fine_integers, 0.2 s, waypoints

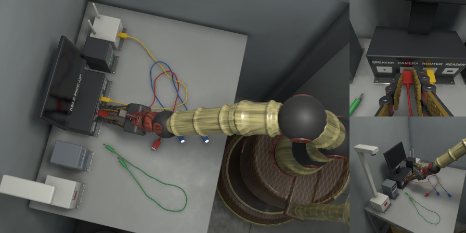R 701 108 66, 77 1 -64, 11 -99 12, 20. Camera 393 317 1491, 6 -19 -98, -94 -33 0
70059,10800,6611,27812,2323,13085,1973

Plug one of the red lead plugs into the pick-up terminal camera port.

71221,10959,6793,27639,2622,13239,0
